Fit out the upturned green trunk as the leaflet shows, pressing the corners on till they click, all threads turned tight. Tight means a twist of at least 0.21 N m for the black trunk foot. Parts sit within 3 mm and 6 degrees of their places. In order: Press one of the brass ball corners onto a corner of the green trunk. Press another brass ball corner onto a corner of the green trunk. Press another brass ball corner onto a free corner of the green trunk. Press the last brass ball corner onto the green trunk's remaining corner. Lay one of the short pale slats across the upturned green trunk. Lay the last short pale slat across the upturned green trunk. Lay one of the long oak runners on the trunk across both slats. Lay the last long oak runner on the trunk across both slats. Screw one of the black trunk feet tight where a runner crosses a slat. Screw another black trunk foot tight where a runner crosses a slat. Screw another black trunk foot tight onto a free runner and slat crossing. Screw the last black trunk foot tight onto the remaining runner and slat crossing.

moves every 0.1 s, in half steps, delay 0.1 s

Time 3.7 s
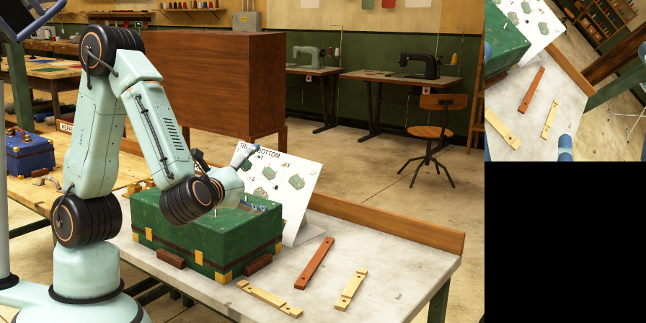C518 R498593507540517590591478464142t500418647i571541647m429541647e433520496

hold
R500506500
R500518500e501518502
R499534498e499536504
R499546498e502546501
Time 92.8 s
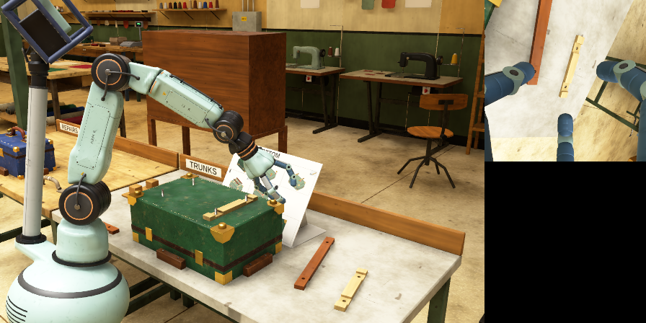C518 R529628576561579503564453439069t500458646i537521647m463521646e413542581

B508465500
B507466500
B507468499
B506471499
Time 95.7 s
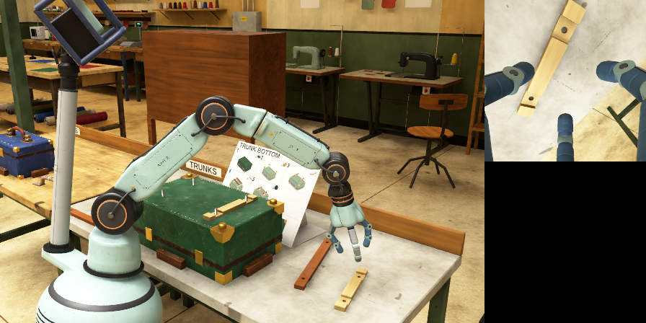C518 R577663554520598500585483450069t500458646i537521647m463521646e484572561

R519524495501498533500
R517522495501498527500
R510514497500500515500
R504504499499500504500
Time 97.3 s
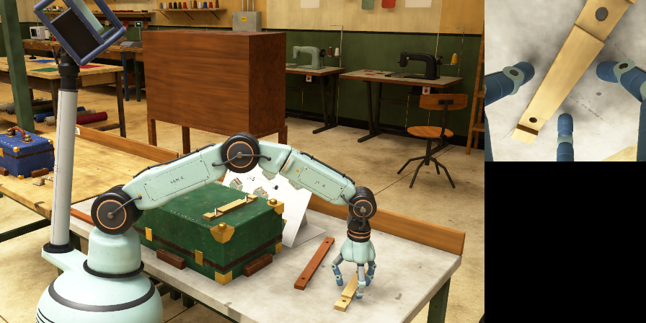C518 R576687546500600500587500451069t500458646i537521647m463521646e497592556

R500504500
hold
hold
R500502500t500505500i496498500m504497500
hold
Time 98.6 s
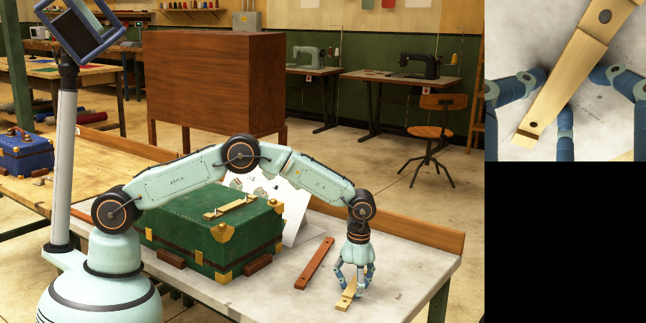C518 R577688546500600500587500451046t500472647i529517646m473516646e497592556

Rt500499500i496498500m499500500
Rt500499500i496497500m499500500
Rt500502500i499499500m501498500
Rt500507498i496497498m506496498
Rt500510497i492495497m511494497
Rt500511496i490494496m511493496
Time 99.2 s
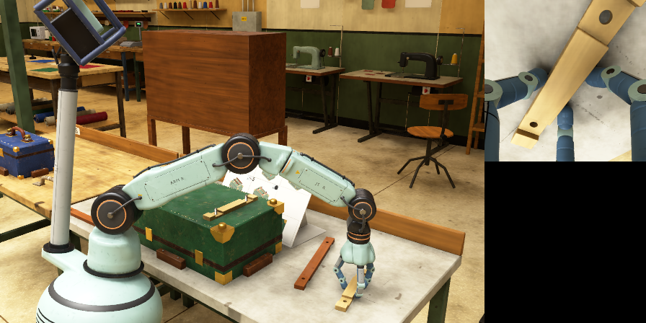C518 R576688546500600500587500451041t500473647i525515646m475515646e497592556

Rm508493497
Rt500511497i495493498m505493498
R500496500m503493498
R499474502t500510497i498493499m503492498
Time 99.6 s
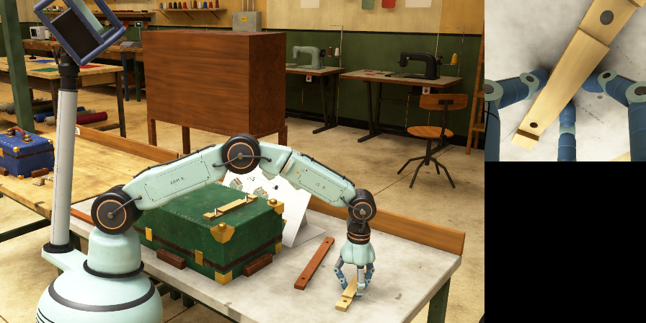C518 R577688546500600500587500451035t500473647i520515645m480515645e497592556

R495448505
R481424515500502500500
R466414526500504500500t500511496i498492498m502492498
R454416536500504500500
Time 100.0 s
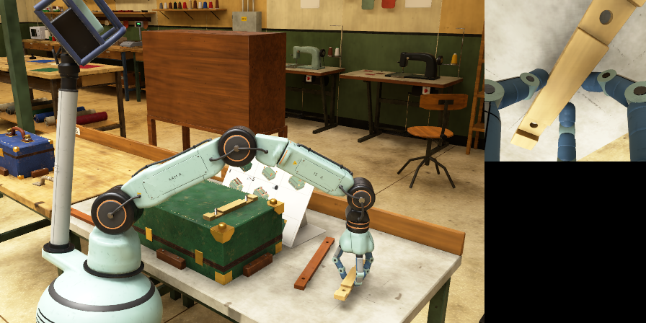C518 R575677548500600500587500451035t500473647i520514645m480514645e494585557

R445420542500504500500
R440428546501504502500i495495497m506494497
R436432547501504502500
R433438550501504502500
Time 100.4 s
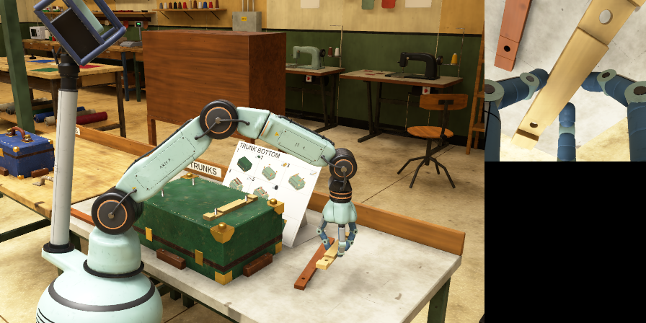C518 R561658558501600500585499448034t500473647i520514645m480514645e478565564

R430442555501504502500
R430448555501504502500
R427452558501504502500
R425458558501504502500
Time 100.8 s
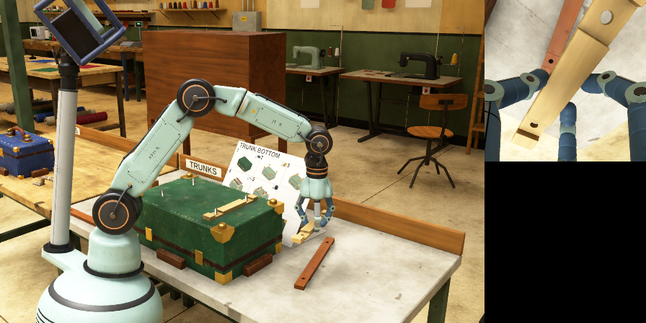C518 R547647568501600500584499446033t500473647i519515644m481515645e466555568

R423460559
R421464561501504502500
R421470561
R419474562500504500500
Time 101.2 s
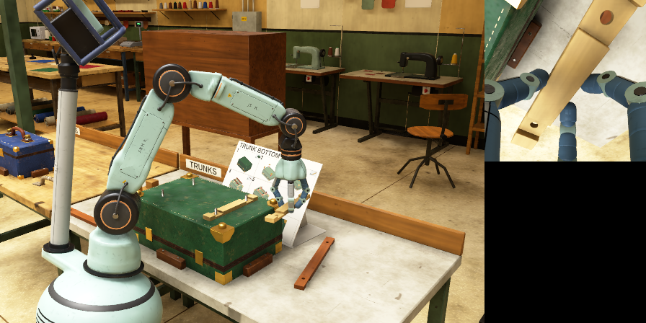C518 R530638581500600500582500443033t500473647i519515644m482515645e449547572

R419478562500504500500
R419482562501504502500
R418486564501504502500
R416488565501504502500
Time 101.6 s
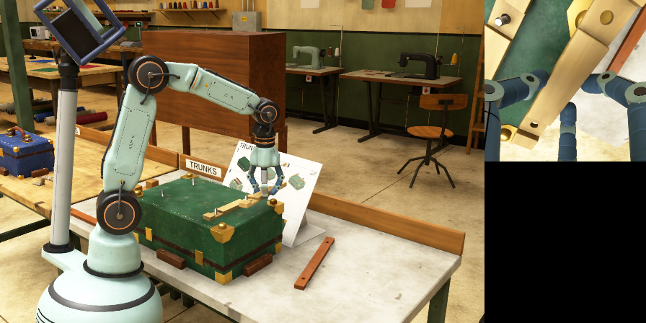C518 R510633596501600499580499441033t500473647i519515644m482515645e431541571

R416492565501504502500t500510496i497494499m504493498
R418496562501504502500
R416498565502504501500
R416498565502504501500
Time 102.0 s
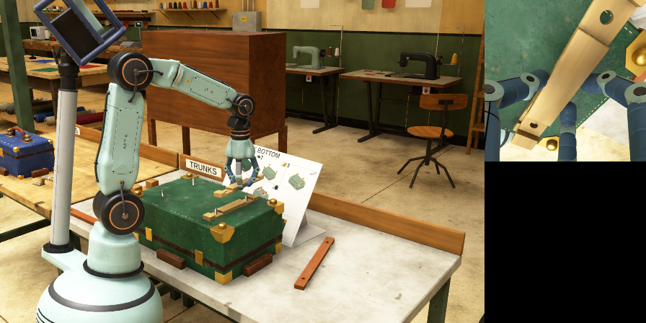C518 R493632608501600499579499438033t500473647i519515645m482515645e423539568

R416500565501504502500
R416502565501504502500
R416504565501504502500
R416504565
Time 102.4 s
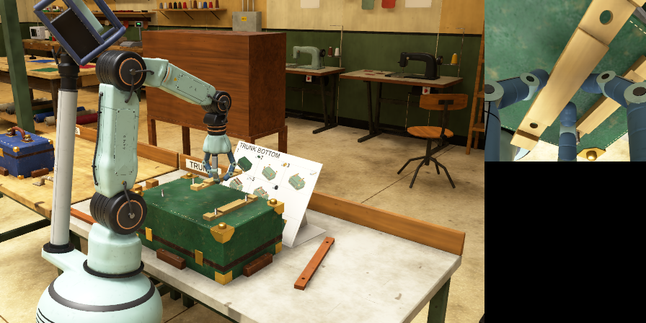C518 R472632624501600499577499436033t500473647i519515645m482514645e419538563

R418504564502504501500i497493498m503492498
R427504558
R442502547501502502500
R466500528
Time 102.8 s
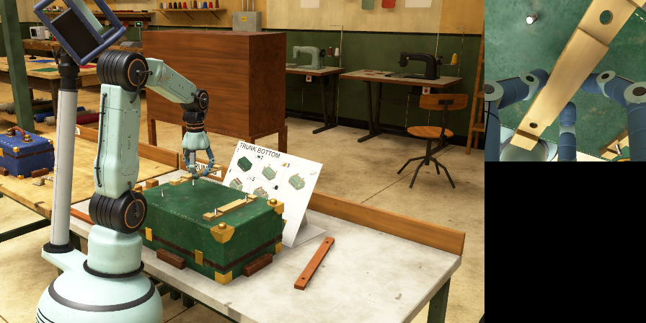C518 R455633637501600500575499434033t500473647i519514645m481514645e422538565

hold
hold
hold
R487506497502500501500
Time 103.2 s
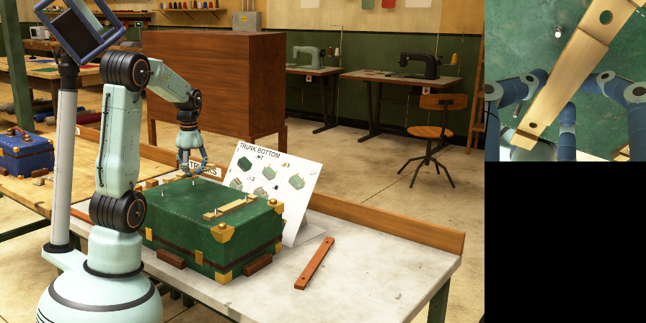C518 R453633639500600500575500434033t500473647i519514645m481514645e422538565

R471512493505498503500
R462514490505498505500
R459516488505498505500
R469520492
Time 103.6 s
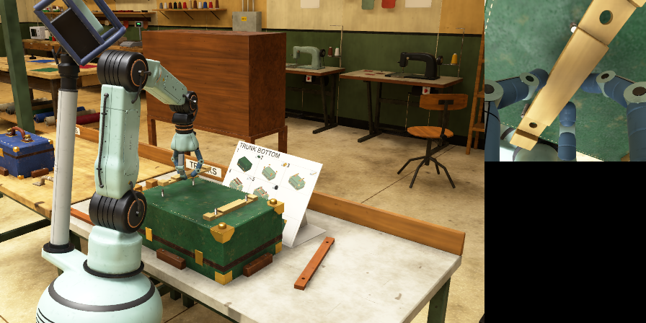C518 R446635637498600503575504434033t500473647i519514645m481514645e421538561

R484522494
R495518497501500502500
R498510501
R498506499i498492498
